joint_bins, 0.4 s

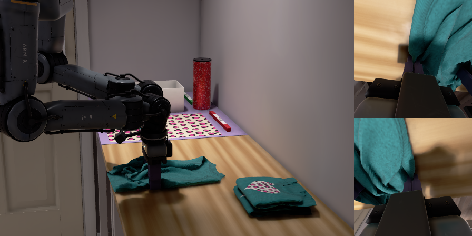R joints -8 6 -38 98 4 -87 24, 303 -44 14, 0 0 -100, 18 -98 0, 5. L joints -13 5 -35 102 48 -86 -4, 288 108 15, -1 -1 -100, 16 -99 1, 7. Torso joints 625. Base. Camera 298 -1395 595, 5 96 -28, 100 -5 1

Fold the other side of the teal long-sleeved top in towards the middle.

128 128 127 128 128 128 129 0 128 128 127 128 128 128 129 16 128 128 128 128
